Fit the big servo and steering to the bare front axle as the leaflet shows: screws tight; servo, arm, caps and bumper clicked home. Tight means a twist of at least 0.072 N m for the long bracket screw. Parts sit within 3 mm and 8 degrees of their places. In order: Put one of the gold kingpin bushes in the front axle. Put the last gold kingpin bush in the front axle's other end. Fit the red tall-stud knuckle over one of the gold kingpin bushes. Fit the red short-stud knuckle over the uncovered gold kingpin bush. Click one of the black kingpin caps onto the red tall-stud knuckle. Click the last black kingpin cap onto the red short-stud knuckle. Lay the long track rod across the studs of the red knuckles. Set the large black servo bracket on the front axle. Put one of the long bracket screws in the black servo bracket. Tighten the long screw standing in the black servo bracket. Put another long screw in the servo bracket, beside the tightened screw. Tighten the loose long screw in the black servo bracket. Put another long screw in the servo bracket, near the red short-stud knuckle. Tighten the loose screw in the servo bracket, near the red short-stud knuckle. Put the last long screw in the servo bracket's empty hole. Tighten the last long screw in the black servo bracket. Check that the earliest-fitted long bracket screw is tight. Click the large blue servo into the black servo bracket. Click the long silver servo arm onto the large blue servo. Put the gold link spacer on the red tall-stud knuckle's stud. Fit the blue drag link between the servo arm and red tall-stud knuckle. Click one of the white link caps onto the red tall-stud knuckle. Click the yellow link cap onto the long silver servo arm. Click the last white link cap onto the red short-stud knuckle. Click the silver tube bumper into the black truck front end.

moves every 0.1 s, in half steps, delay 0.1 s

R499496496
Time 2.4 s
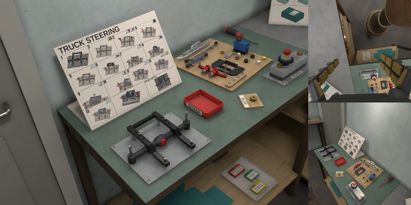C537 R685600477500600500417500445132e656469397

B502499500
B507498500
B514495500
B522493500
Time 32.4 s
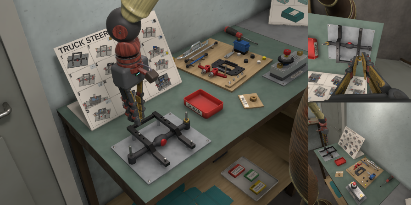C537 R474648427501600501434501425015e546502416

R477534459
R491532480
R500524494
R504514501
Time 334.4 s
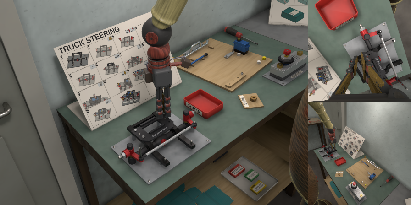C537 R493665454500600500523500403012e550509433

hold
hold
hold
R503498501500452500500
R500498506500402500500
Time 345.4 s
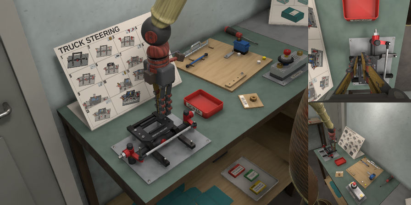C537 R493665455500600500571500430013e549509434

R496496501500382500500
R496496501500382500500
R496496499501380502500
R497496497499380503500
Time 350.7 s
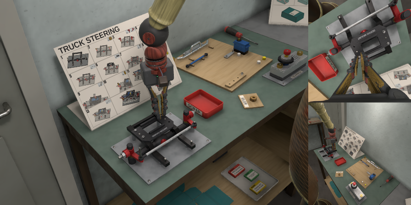C537 R491665456500600500405500468009e548510434

R499496496498400501493
R501496497498436501495
hold
hold
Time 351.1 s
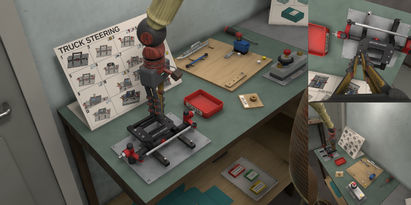C537 R490665455500600500443500418013e548511434

R508498498500508500500
R506498498500544500500
R508498500500582500497
R508498500500604500500
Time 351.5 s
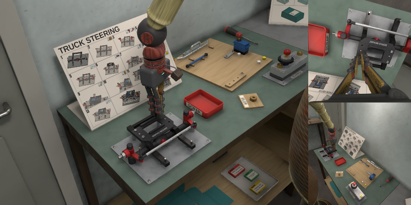C537 R490665455500600500435500424008e548510434

R508498500500602500504
R508498498500566500500
R503496497500520500500
R501496496500464500500
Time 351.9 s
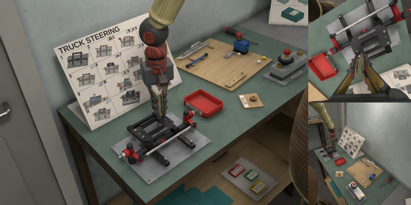C537 R491665456500600500402500478008e548510434

R498498494500418500500
R499498496500396500500
R499496498498400501495
R501496497498436501500
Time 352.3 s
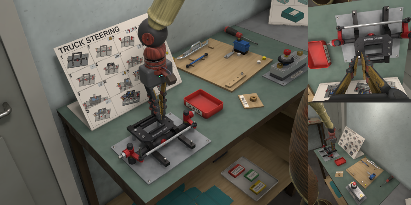C537 R490665455500600501424500435012e548510434

hold
hold
R502496499500508500500
R504496501500544500500
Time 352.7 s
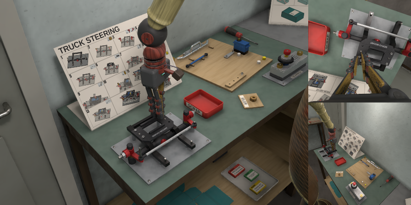C537 R490665455500600500445500417010e548510434

R505496503500582500500
R507496502502602499500
R507496502502600499505
R504496501500566500500
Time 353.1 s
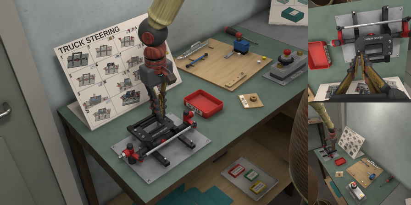C537 R491665455500600500412500453008e548510434

R502496499501520502500
R499496498501460502500
R501498496500414500500
R499496496500396500500
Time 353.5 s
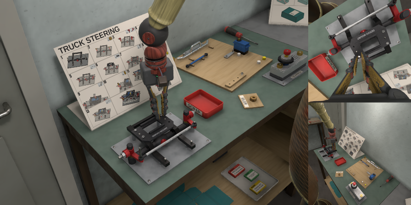C537 R491665455500600500405500468013e548510434

R499496496500400500495
R501496497500436500500
hold
hold
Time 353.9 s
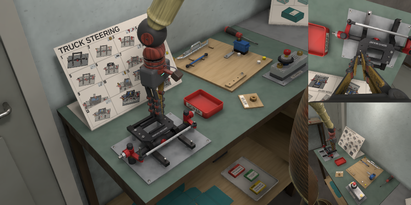C537 R490665455500600501444500417013e548510433

R506496498500508500500
R506496500500544500500
R505496503500582500500
R507496502500604500497
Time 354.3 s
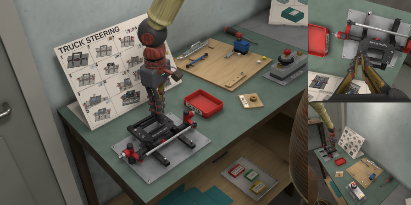C537 R490665455500600501429500430008e548510434

R507496502500600500504
R506496500500564500500
R504496499500518500500
R499496498500462500500
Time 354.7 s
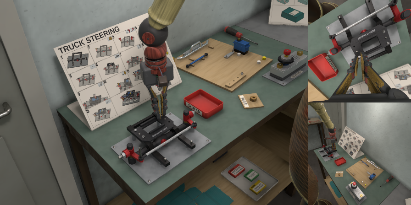C537 R491665456500600500402500478008e548510434

R499496496498416501500
R499496496498396501500
R499496496501400502500
R501496497501436502500
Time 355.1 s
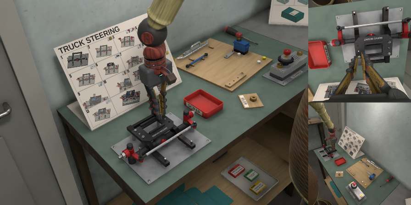C537 R490665455500600500424500435012e548510434

R503496497500474500500
hold
R502498499
R502498499500502500495
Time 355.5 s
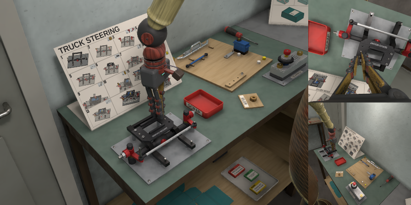C537 R490665455500600500446500416012e548510433

hold
hold
hold
R504496501500508500500
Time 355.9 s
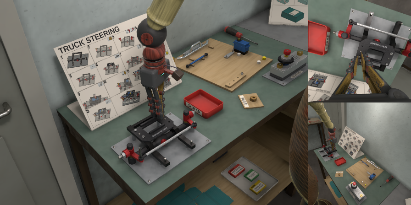C537 R490665455500600500445500417012e548511434

R505496503500544500500
R505496503501582502500
R507496502501602502500
R507496502500600500505
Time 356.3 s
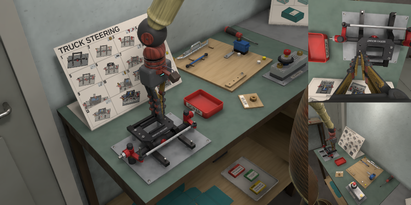C537 R491665455500600500422500437008e548510434

R504496501500564500500
R502496499500518500500
R499496498500460500500
R497496497500416500500
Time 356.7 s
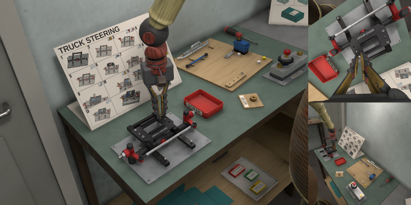C537 R491665456500600500403500475009e548510434

R499498496500396500500
R501496496500400500495
R503496497500436500500
hold
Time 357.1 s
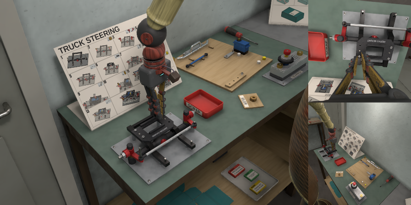C537 R490665455500600500436500423013e548511434

hold
R506498498500508500500
R506496500501544502500
R507496502500582500500
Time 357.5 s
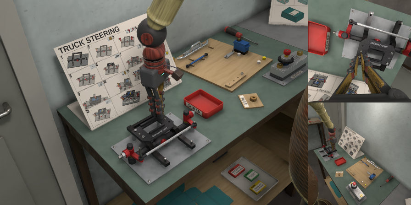C537 R490665455500600500443501418008e548510434

R507496502500602500500
R507496502500600500504
R506496500500564500500
R504496499500518500500
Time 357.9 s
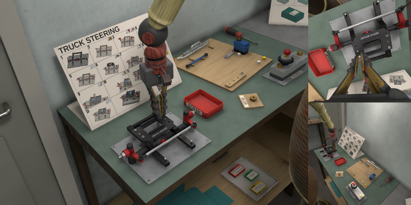C537 R491665456500600500405500469008e548510434

R499496498500462500500
R499496496500416500500
R499496496500394500500
R499496496498400501495
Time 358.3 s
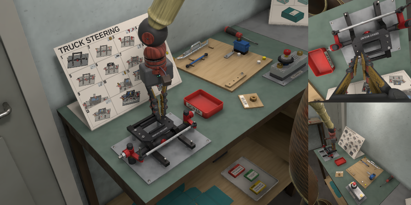C537 R491665455500600500413500452012e548510434

R499496498498438501500
R502498499501476502500
hold
R504496499500508500500
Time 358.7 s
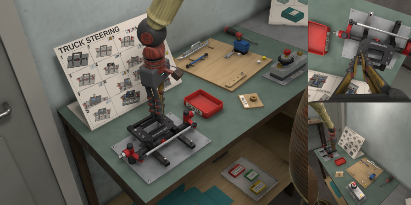C537 R490665455500600500445500417012e548511434

R504496501500544500500
R505496503500582500500
R507496502500602500500
R507496502500600500505
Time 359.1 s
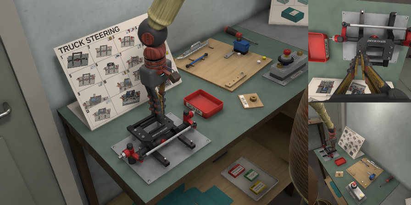C537 R491665455500600500423500437008e548510434

R506496500500566500500
R504496499500518500500
R499496498500460500500
R499496496500416500500
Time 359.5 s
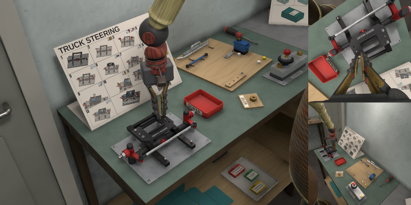C537 R491665456500600500402500478009e548510434

R499496496500396500500
R499496496500400500495
R501496497501436502500
hold
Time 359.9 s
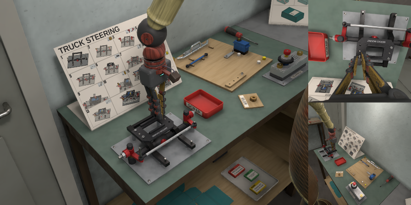C537 R490665455500600500436501423013e548511434

hold
R502496499500508500500
R504496501500544500497
R505496503500582500500
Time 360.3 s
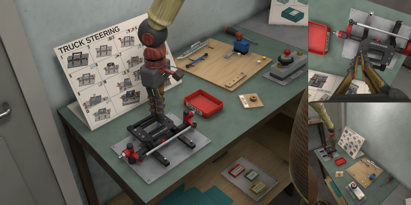C537 R490665455500600501443500418008e548510433

R507496502500602500500
R507496502500600500505
R504496501500566500500
R502496499500518500500
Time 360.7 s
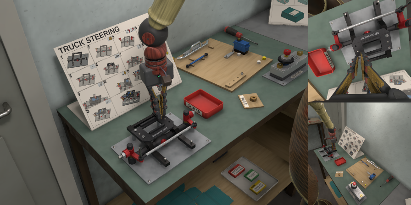C537 R491665456500600500405500469007e548510434

R499496498500460500500
R497496497498416501500
R499496496498396501500
R501496496501400502495
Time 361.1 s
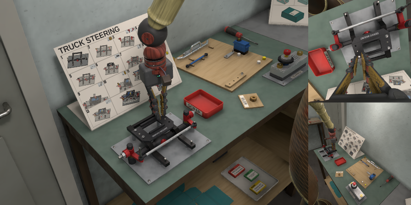C537 R490665455500600500413500452013e548511434

R503496497501436502500
R503496497500476500500
hold
R502496499500508500500
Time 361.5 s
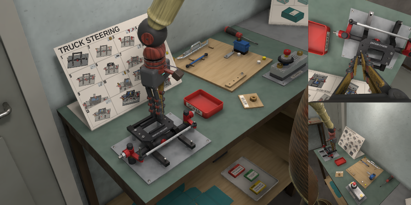C537 R490665455500600500445500417012e548510434

R504496501500544500500
R505496503500582500500
R507496502500602500497
R507496502501600502505
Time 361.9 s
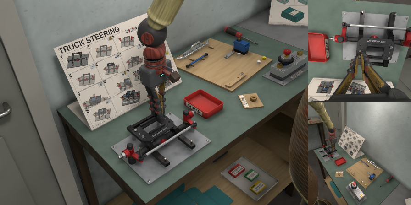C537 R491665455501600500423500437008e548510434

R504496501501566502500
R502496499500520500500
R499496498500460500500
R499498496500416500500
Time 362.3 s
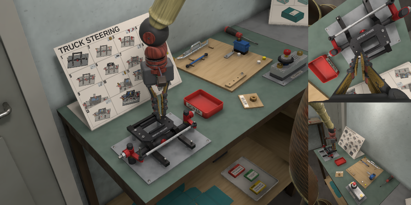C537 R491665456500600500402500479011e548510434

R499498496500396500500
R501496496500398500500
R503496497500434500500
hold
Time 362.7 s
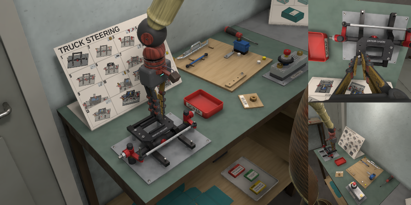C537 R490665455500600500436500423013e548510434

hold
hold
R506498498500502500495
hold
hold
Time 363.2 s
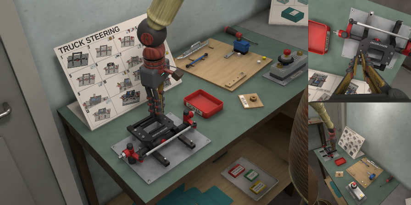C537 R490665455500600501445500416013e548510433

R506498498498508501500
R506498500498544501500
R507496502500584500500
R507496502500604500497
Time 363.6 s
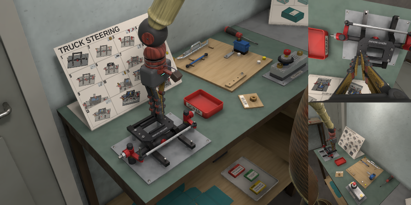C537 R490665455500600500429500430008e548510434

R507496502500600500504
R506496500500564500500
R504496499500518500500
R499496498500460500500
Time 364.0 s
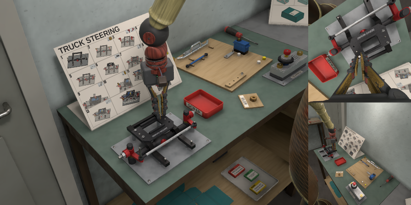C537 R491666456500600500402500479007e548510434

R497496497500416500500
R498496494500396500500
R501496496500400500495
R501496497500436500500
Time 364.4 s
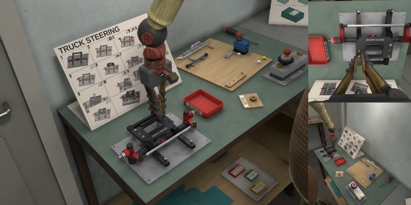C537 R490665455500600500430500429012e548510434

hold
hold
R504496499500508500500
R504496501500544500500
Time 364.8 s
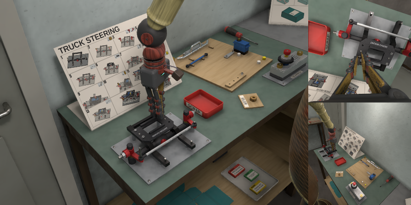C537 R490665455500600500443500418012e548511434

R505496503500582500500
R508496504501602502500
R508496504501600502503
R506496500500564500500
